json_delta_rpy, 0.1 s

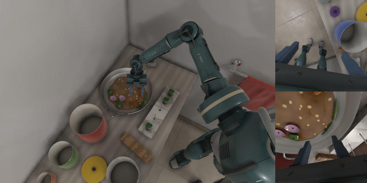R 264 -541 92, 17 37 -91, -90 44 1, 54. L 480 -11 302, 0 0 -100, 0 -100 0, 110. Base. Camera 474 -89 1083, -20 -41 -89, -91 42 1

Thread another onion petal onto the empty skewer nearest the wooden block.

{"right": {"position": {"x": 8.5, "y": -3.8, "z": -2.1}, "rotation": {"roll": 0.1, "pitch": -0.2, "yaw": -4.0}}}
